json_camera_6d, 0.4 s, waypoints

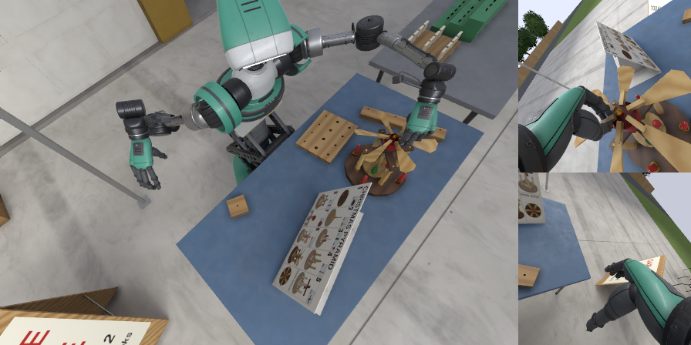R -340 -5 815, 13 46 88, -5 89 -46, 96, tips 15 -12 123, 21 106 124, 4 106 125, -13 107 122, -28 104 102. L 504 -114 816, 15 49 86, 36 -84 42, 5, tips 15 -35 124, 24 -55 125, 7 -55 125, -10 -43 56, -22 -42 51. Base. Camera 1744, -13 -46 -88
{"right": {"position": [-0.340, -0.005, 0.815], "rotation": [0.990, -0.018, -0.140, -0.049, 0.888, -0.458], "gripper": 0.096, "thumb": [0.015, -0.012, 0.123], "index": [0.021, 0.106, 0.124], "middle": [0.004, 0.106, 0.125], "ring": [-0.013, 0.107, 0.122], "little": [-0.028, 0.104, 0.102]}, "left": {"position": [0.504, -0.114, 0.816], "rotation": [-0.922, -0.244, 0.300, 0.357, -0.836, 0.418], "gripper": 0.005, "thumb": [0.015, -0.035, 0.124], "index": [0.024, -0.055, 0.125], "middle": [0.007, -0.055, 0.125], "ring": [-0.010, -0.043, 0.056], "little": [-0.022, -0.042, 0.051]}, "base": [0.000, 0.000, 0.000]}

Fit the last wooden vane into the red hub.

{"right": {"position": [-0.340, -0.004, 0.815], "rotation": [0.990, -0.018, -0.140, -0.049, 0.888, -0.458], "gripper": 0.096, "thumb": [0.015, -0.012, 0.123], "index": [0.021, 0.106, 0.124], "middle": [0.004, 0.106, 0.125], "ring": [-0.013, 0.107, 0.122], "little": [-0.028, 0.104, 0.102]}, "left": {"position": [0.504, -0.113, 0.818], "rotation": [-0.920, -0.246, 0.305, 0.361, -0.836, 0.414], "gripper": 0.000, "thumb": [0.017, -0.048, 0.120], "index": [0.022, -0.048, 0.123], "middle": [0.006, -0.048, 0.122], "ring": [-0.010, -0.044, 0.056], "little": [-0.021, -0.042, 0.051]}, "base": [0.000, 0.000, 0.000]}
